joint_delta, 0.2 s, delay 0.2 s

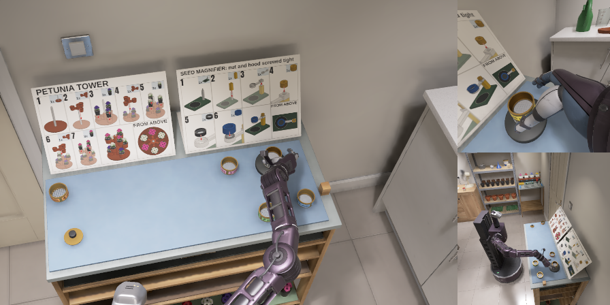R joints 115 47 -123 61 -109 40 -69, 713 -392 93, 67 30 -68, 42 -91 0, 81, tips 12 -8 104, 20 85 105, 6 87 106, -9 34 51, -18 34 46. Torso joints 459. Base. Camera -326 -176 1551, 58 -3 -81, 1 -100 5

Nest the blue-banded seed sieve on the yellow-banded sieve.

R582666498747311659690500t500500500i500502499m500500500r500500503l501499503 B500500500
